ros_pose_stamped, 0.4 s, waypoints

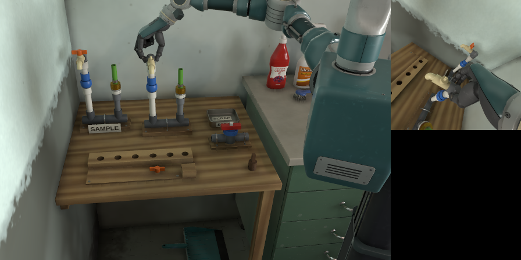R 646 -367 304, 0 4 -100, 90 43 2, 24, tips 15 27 124, 24 66 125, 5 66 125, -10 43 56, -22 42 51. Base. Camera 131 734 793, 25 -80 -54, -95 -32 3
pose: {position: {x: 0.6456, y: -0.3666, z: 0.3043}, orientation: {x: -0.534, y: -0.846, z: -0.017, w: 0.010}}
gripper: {position: 0.0235}
thumb: {thumb_x: 0.0146, thumb_y: 0.0271, thumb_z: 0.1236}
index: {index_x: 0.0239, index_y: 0.0655, index_z: 0.1253}
middle: {middle_x: 0.0054, middle_y: 0.0658, middle_z: 0.1247}
ring: {ring_x: -0.0103, ring_y: 0.0430, ring_z: 0.0562}
little: {little_x: -0.0219, little_y: 0.0415, little_z: 0.0508}
base: {forward: 0.0000, left: 0.0000, turn_left: 0.000}

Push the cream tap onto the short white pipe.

pose: {position: {x: 0.6468, y: -0.3684, z: 0.3064}, orientation: {x: -0.531, y: -0.847, z: -0.010, w: 0.016}}
gripper: {position: 0.0096}
thumb: {thumb_x: 0.0197, thumb_y: 0.0625, thumb_z: 0.1090}
index: {index_x: 0.0214, index_y: 0.0481, index_z: 0.1194}
middle: {middle_x: 0.0051, middle_y: 0.0482, middle_z: 0.1175}
ring: {ring_x: -0.0106, ring_y: 0.0425, ring_z: 0.0558}
little: {little_x: -0.0214, little_y: 0.0415, little_z: 0.0507}
base: {forward: 0.0000, left: 0.0000, turn_left: -0.001}
